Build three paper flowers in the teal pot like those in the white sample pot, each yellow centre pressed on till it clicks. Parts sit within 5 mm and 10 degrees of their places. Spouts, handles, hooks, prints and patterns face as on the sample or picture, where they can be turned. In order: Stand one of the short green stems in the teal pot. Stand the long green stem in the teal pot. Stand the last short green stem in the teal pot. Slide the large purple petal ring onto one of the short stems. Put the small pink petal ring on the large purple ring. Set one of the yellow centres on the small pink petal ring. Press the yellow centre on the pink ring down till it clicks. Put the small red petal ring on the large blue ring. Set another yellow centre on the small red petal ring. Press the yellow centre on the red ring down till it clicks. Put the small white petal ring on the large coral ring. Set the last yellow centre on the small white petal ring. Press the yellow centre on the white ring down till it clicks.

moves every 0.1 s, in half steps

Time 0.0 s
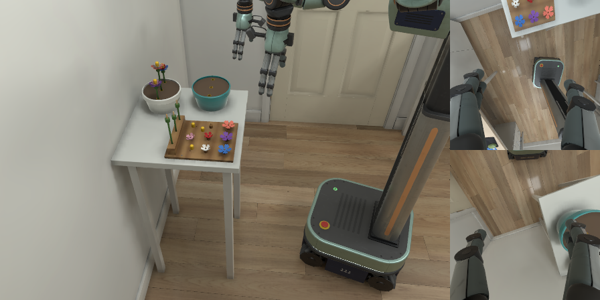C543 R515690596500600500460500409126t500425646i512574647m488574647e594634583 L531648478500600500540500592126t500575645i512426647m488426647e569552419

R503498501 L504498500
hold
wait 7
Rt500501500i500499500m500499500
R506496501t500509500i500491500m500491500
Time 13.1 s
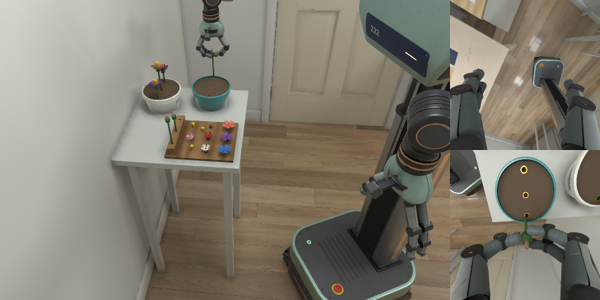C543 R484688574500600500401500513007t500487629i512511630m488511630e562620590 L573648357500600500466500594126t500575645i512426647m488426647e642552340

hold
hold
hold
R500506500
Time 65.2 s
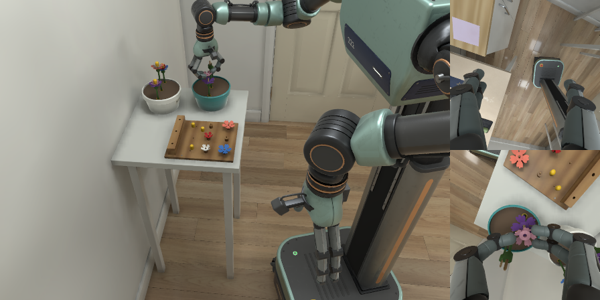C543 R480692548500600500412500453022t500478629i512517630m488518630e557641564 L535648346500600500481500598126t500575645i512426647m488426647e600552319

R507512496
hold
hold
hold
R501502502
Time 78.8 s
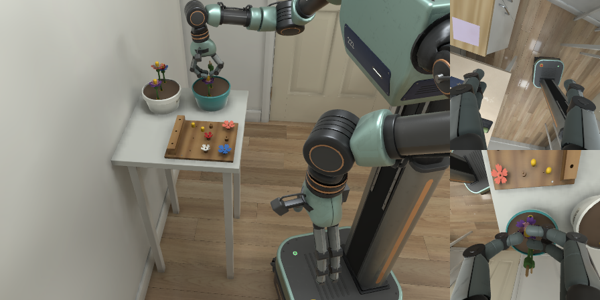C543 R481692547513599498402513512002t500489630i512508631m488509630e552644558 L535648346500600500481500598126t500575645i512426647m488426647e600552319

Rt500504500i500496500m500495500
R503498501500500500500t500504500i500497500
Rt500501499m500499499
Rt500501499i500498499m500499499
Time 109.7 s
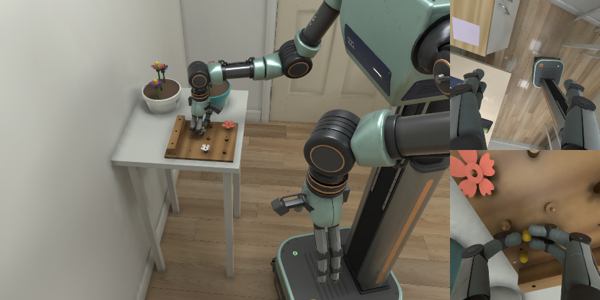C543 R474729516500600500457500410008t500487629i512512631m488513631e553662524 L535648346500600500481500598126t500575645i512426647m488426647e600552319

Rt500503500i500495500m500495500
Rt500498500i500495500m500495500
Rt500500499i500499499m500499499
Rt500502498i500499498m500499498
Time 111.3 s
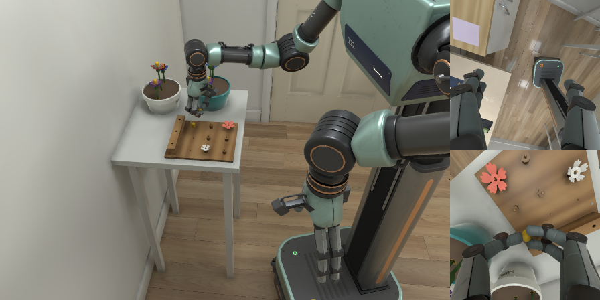C543 R473708521499600501441500419004t500488629i512509631m488509630e551659532 L535648346500600500481500598126t500575645i512426647m488426647e600552319

R486416565499536498500
R489424577500536500500
R494434584500534500500
R499442588498534501500
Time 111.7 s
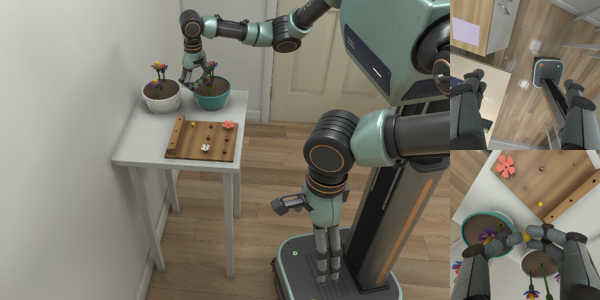C543 R470692536500600501422500437004t500488629i512509631m488509630e547650547 L535648346500600500481500598126t500575645i512426647m488426647e601552319

R506448593498536501500i500498499
R517456598500538500500
R525464600500540500500
R534476599500540500500
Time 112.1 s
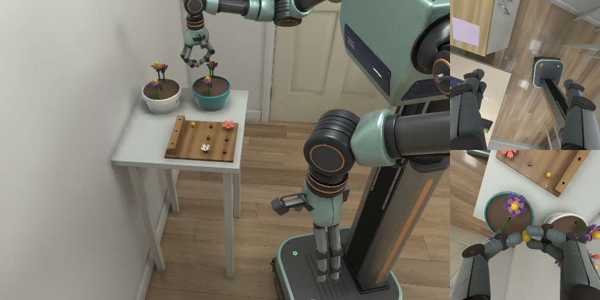C543 R473683556500600500408500461004t500488629i512509631m488509630e551636565 L535648346500600500481500598126t500575645i512426647m488426647e601552319

R543486596500542500500
R550500587500546500500
R549510575500548500500
R537520552500544500500
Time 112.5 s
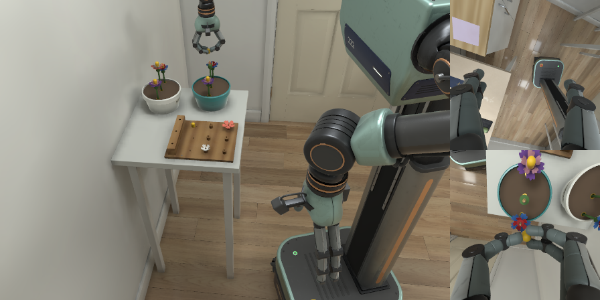C543 R482683575500600500400500493004t500488629i512509631m488509630e561615581 L535648347500600500481500598126t500575645i512426647m488426647e600552319

R522526528500538500500
R510528513500524500500
R504522502500510500500
R504512500
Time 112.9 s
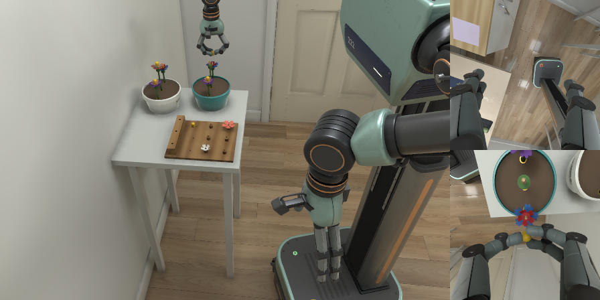C543 R484689579500600500401500512004t500488629i512509631m488509630e563615581 L535648346500600500481500598126t500575645i512426647m488426647e600552319

hold
R504498500
hold
R502498499
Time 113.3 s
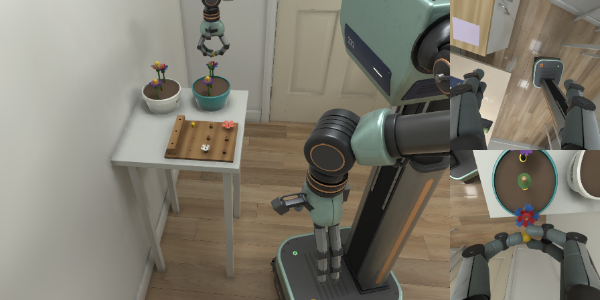C543 R485689579500600500401500512004t500488629i512509631m488509630e563615581 L536648347500600500481500598126t500575645i512426647m488426647e600552319

hold
hold
hold
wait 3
R503496498
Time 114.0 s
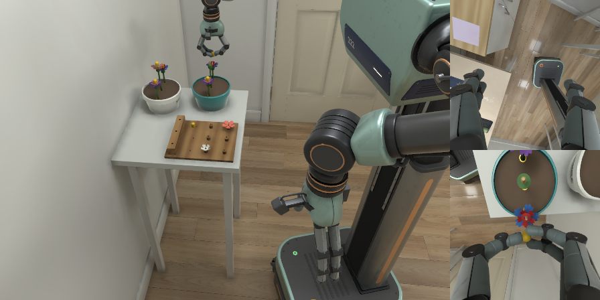C543 R485689579500600500401500512004t500488629i512509631m488509630e563615581 L535648347500600500481500598126t500575645i512426647m488426647e600552319

hold
R504498500
hold
hold
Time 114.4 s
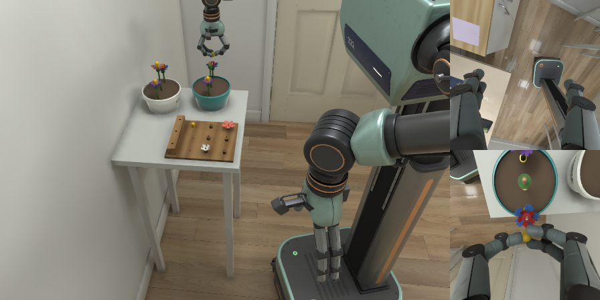C543 R485689579500600500401500512004t500488629i512509631m488509630e563615581 L535648347500600500481500598126t500575645i512426647m488426647e600552319

R500502486
R499508475
R497512476
R499514484
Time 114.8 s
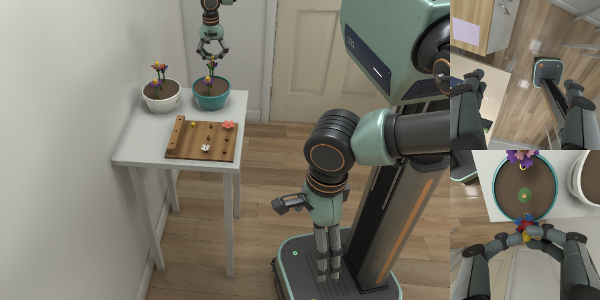C543 R484691575500600500401500512004t500488629i512509631m488509630e563620579 L535648347500600500481500598126t500575645i512426647m488426647e600552319

R500508493
Ri500497498m500499500
hold
hold
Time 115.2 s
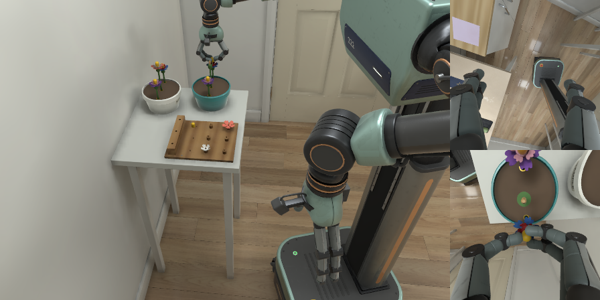C543 R484692574500600500401500512003t500488629i512508630m488510631e562622578 L535648347500600500481500598126t500575645i512426647m488426647e600552319

R504502500
R503506501
R503510501
R502508499t500501499i500499500
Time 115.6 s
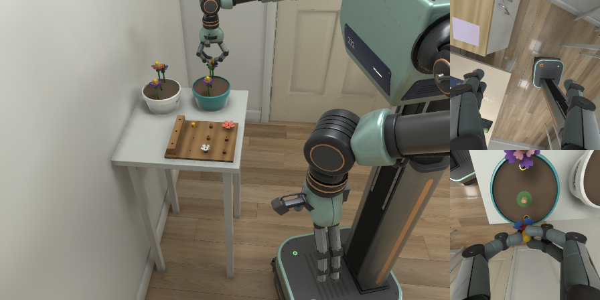C543 R484694575500600500401500512003t500488629i512508630m488510631e562623578 L535648346500600500481500598126t500575645i512426647m488426647e600552319

R503504498m500499500
R503500498t500499500i500501500m500501500
R502498499t500498500i500502500m500502500
Rt500496500i500504500m500504500
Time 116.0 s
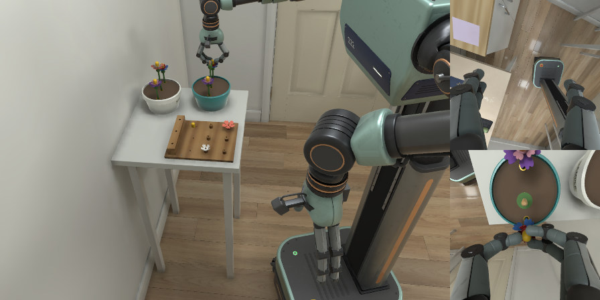C543 R484695574500600500401500512006t500487629i512510630m488511631e563624577 L535648346500600500481500598126t500575645i512426647m488426647e600552319

R500498500t500495500i500505500m500505500
Rt500494500i500508500m500507500
R500498500t500496500i500506500
Rt500498500
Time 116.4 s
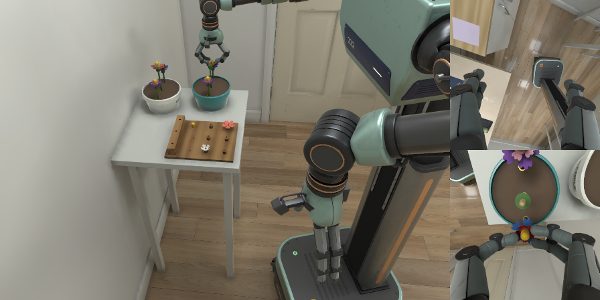C543 R483695574500600500401500512019t500481629i512517630m488517631e562624577 L535648347500600500481500598126t500575645i512426647m488426647e600552319

hold
hold
hold
Rm500500499
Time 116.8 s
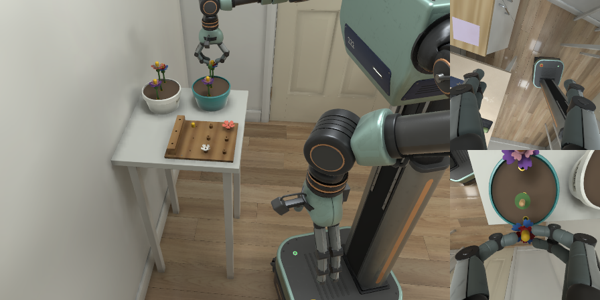C543 R483695574500600500401500512020t500481629i512518630m488518631e562625577 L535648346500600500481500598126t500575645i512426647m488426647e600552319

hold
hold
R503496501t500501500m500499500
R503488501
R503482498t500502499i500499499
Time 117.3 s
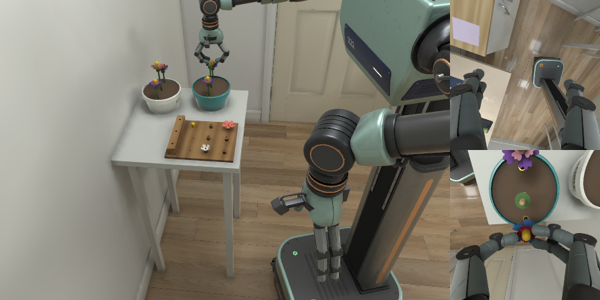C543 R483694574500600500401500512019t500482629i512518630m488518630e562624577 L535648347500600500481500598126t500575645i512426647m488426647e600552319

R506482499499500494500t500505500i500495500m500495500
R510486496497500488500
R506492499498500485500m500495500
R503498498499500484500t500503500i500495500m500495500
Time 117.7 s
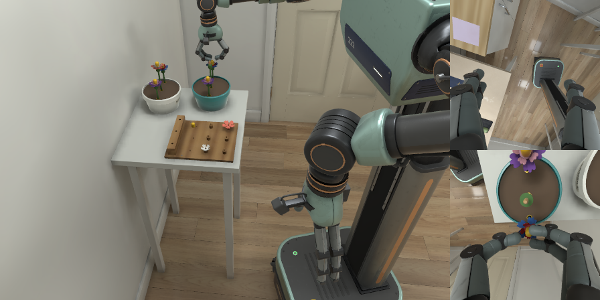C543 R485691574507600499401507512010t500486629i512513630m488513630e560626576 L536648347500600500481500598126t500575645i512426647m488426647e600552319

R501502497500500488500t500503500i500495500m500495500
R501502497500500493500t500503500i500495500m500495500
Rt500504500i500495500m500495500
R504500500499500498500t500504500i500495500m500495500
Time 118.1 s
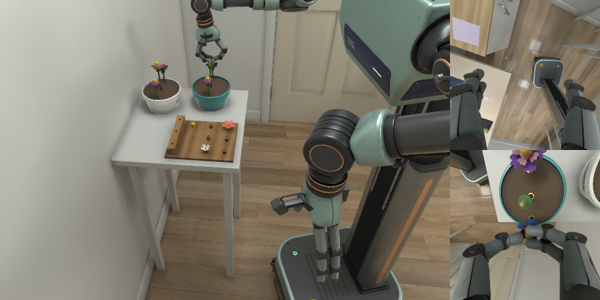C543 R484692574514599499402514512001t500489629i512508630m488508631e556630572 L535648346500600500481500598126t500575645i512426647m488426647e600552319

Rt500504500
R503498501t500504500
Rt500501499i500499499m500498499
R501504502t500501499i500498499m500498499
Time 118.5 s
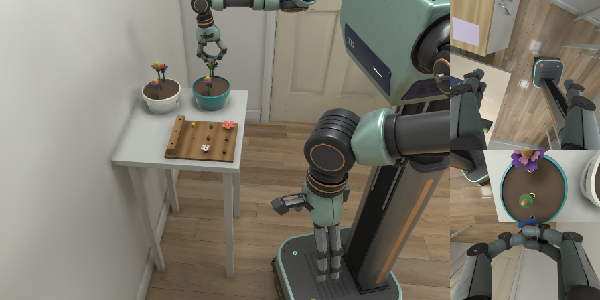C543 R485692574514599498402514512000t500493630i512505630m488504631e556631571 L535648347500600500481500598126t500575645i512426647m488426647e600552319

R500510500
R503512501
R504510502i500499500
R507514503
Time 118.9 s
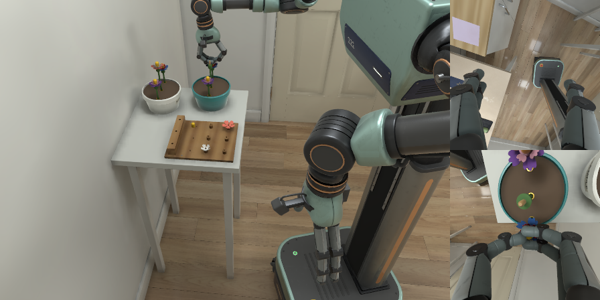C543 R484694574514599498402514512000t500493629i512503629m488502629e556632571 L535648346500600500481500598126t500575645i512426647m488426647e600552319

R506520501
R505524504
R504528507
R504532507
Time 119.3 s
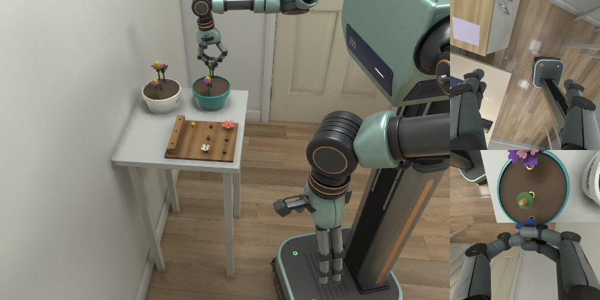C543 R485695574513599499402513512000t500492629i512501627m488501627e556632570 L536648346500600500481500598126t500575645i512426647m488426647e600552319

R506534506
R508534505
hold
R505534504
